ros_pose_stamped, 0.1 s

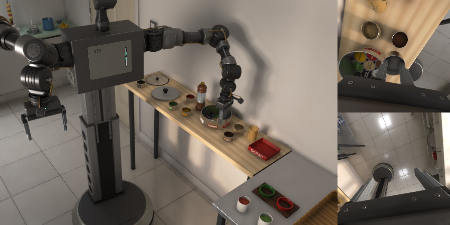R 516 -396 477, 0 0 -100, 0 -100 0, 110. L 331 579 126, 0 0 -100, 35 -94 0, 31. Base. Camera 1535 -538 1185, -71 44 -54, 51 86 4
right_pose: {position: {x: 0.5161, y: -0.3964, z: 0.4773}, orientation: {x: -1.000, y: 0.000, z: 0.001, w: 0.000}}
right_gripper: {position: 0.1100}
left_pose: {position: {x: 0.3310, y: 0.5786, z: 0.1264}, orientation: {x: 0.984, y: 0.180, z: 0.001, w: 0.000}}
left_gripper: {position: 0.0306}
base: {forward: 0.0000, left: 0.0000, turn_left: 0.000}

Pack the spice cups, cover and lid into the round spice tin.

right_pose: {position: {x: 0.5157, y: -0.3960, z: 0.4775}, orientation: {x: -1.000, y: 0.000, z: 0.000, w: 0.000}}
left_pose: {position: {x: 0.2735, y: 0.5813, z: 0.1247}, orientation: {x: 0.976, y: 0.218, z: 0.002, w: 0.000}}
left_gripper: {position: 0.0339}
base: {forward: 0.0001, left: 0.0000, turn_left: 0.000}
